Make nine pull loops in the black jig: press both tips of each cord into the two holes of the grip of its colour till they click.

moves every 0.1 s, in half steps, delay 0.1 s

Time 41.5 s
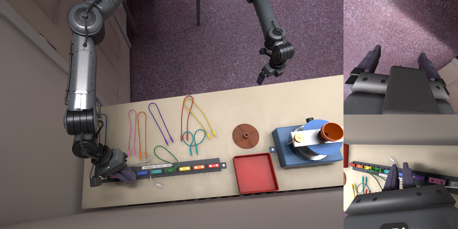C568 R446696262550578462424519438014e427622365 L595760391500600500410500456094e579703480

R527518503466428500500
R520518503471442498500
R512512505482464496500
R506506506492484498500
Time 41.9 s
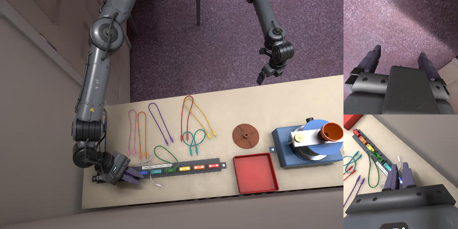C568 R450699262564572471456503410014e439636362 L595760391500600500410500456094e579703480

hold
hold
hold
R502502499500502500503
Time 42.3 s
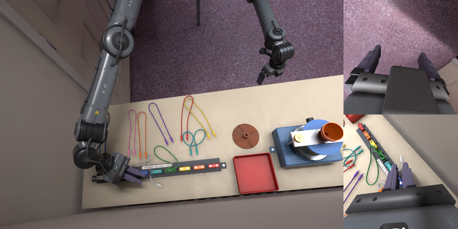C568 R450699263565570472460501408014e440637362 L595760391500600500410500456094e579703480

R509508495500504500500e490498503
R517516493500508500500e483494502
R530532488500514500500e488490500
R540544482500518500500e499502498
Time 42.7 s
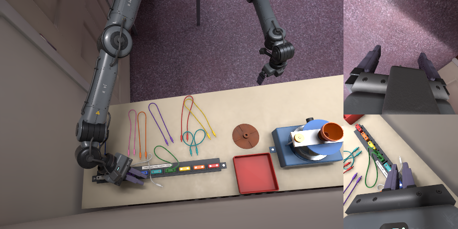C568 R453702262564571470456501410016e438636363 L595759391500600500410500456094e579701480

R546548479500518500500e516516496
R539548483500516500500e526526497
R528540489500510500500e533536498
R512530493500506500500
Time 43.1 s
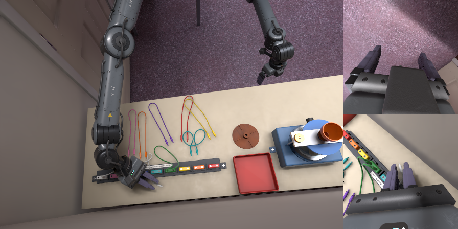C568 R462713258560570462445502417017e443641362 L595759391500600500410500456094e579702480

R505522497
R503514501
hold
hold
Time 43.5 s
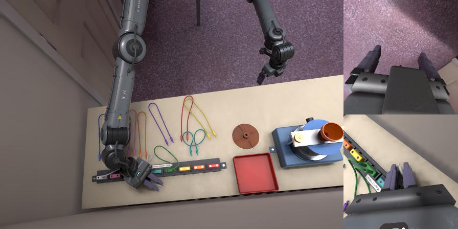C568 R463716258559570461444502417016e448647362 L595760391500600500410500456094e579702480

R500500500500500500484
hold
hold
hold
hold
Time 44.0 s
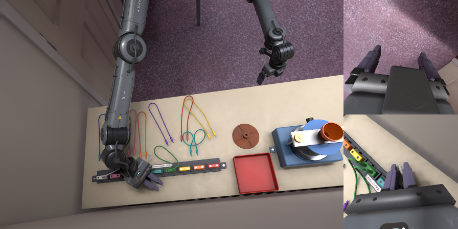C568 R463716258559570461444502417015e448647362 L595760391500600500410500456094e579702480

hold
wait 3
R500500500500500500510
R499498498500500500508
hold
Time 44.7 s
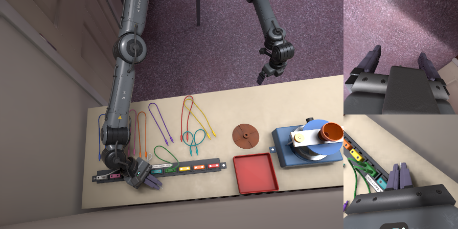C568 R463716258559570461444502417012e448647362 L595760391500600500410500456094e579702480

hold
R500500500
hold
hold
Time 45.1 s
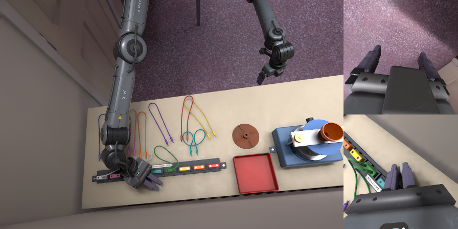C568 R463716258559570461444502417015e448647362 L595760391500600500410500456094e579702480

hold
hold
Re490492499
R503500501
hold
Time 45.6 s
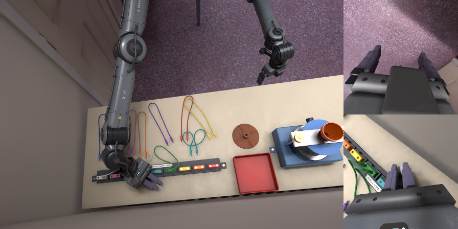C568 R463716258559570461444502417015e446645362 L595760391500600500410500456094e579703480

hold
hold
R501502497498506501500
R500504496498512501500
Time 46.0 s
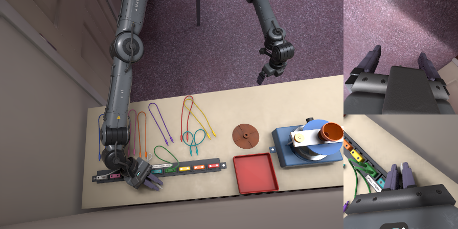C568 R463716257559570461443502418015e443643362 L595760391500600500410500456094e579703480

R498502496497512499500
R501504497497508499500
R502504499498504501500
hold
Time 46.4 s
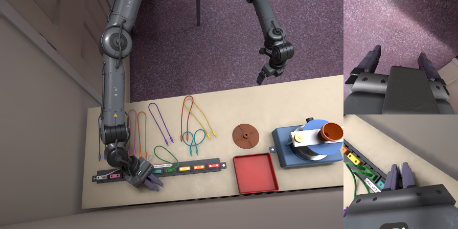C568 R463716257556569455437500422014e438638363 L595760391500600500410500456094e579703480

R502504499500500500485
hold
hold
hold
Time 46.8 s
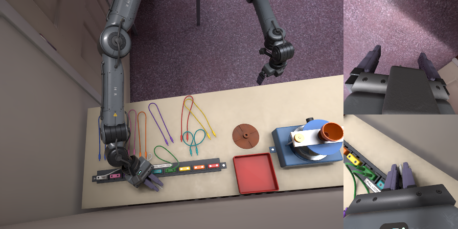C568 R463716257556569455437500422008e438639363 L595760391500600500410500456094e579703480

hold
hold
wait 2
R501494502504508498500
R497478504510518492500
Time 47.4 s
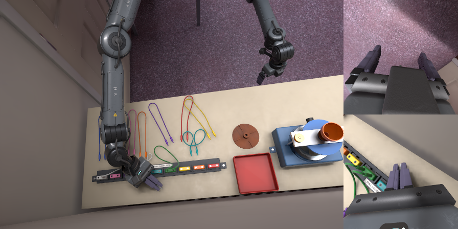C568 R463715257555569454434502425007e436637363 L595760391500600500410500456094e579703480

R485446506519534485500
R471422509529554475500
R460410518537570464500e417432539
R453414526540580457500e417448548
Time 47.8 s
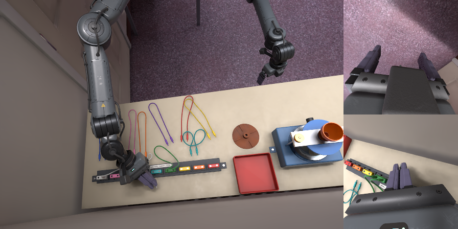C568 R458701259549569448414528456007e421624369 L595760391500600500410500456094e579703480

R447438536541584454500
R445462544539584451500
R441482551536584450500
R438492553534586449500
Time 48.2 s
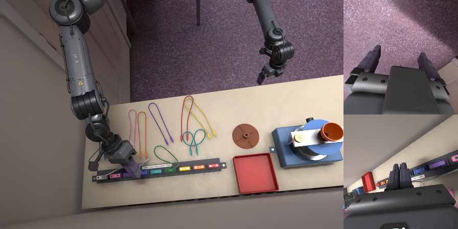C568 R445691268538570440425562525007e404621382 L595760391500600500410500456094e579702480

R435496552530588447500
R435496552528588443500
R435496552525586443500
R434496550523588442500
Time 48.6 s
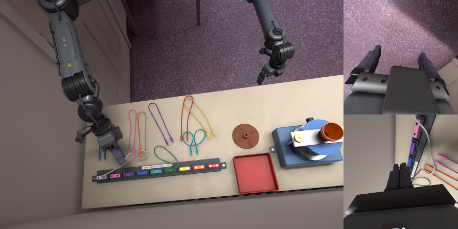C568 R431690280525571434488570570006e394620396 L595760391500600500410500456094e579702480

R432496551518588442500
R431498549516588441500e473500558
R433500544513586440500e477506554
R437502535510582444500e485508543
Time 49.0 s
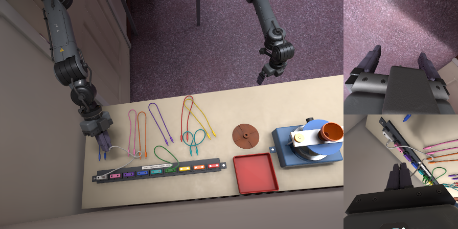C568 R414689292509571430570545556006e387620409 L595760391500600500410500456094e579703480

R447514507508570452500
R459528475503558460500
R470542446500548468500
R476548428502540474500
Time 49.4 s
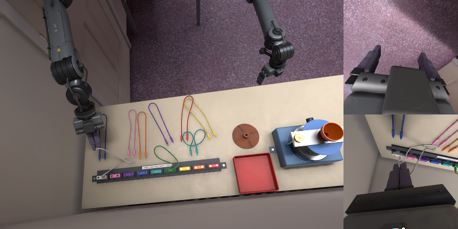C568 R406695287501572430594522525006e389621405 L595760391500600500410500456094e579703480

R483548423500536475500
R487544427498536476500
R494536439498532480500e549506427
R501528452498524485500
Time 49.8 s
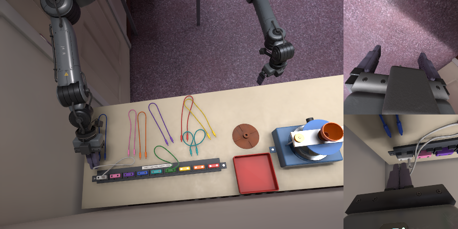C568 R403705271496572431600505499006e399623388 L595760391500600500410500456094e579703480

R501516470500516491500
R499514487500508496500
hold
hold
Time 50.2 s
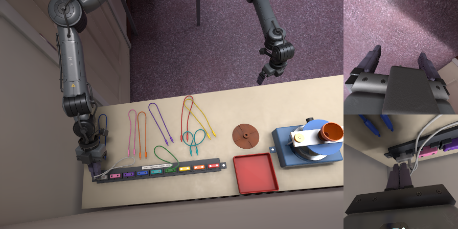C568 R403707267494572430600500491006e404624383 L595760391500600500410500456094e579702480

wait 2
R502502499
R502506499
R500510500
R501512502
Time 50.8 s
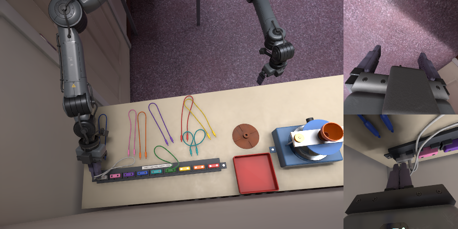C568 R403708267494572430600500491006e404624383 L595760391500600500410500456094e579702480

R501514502
R502520504
R503524505
R504526507
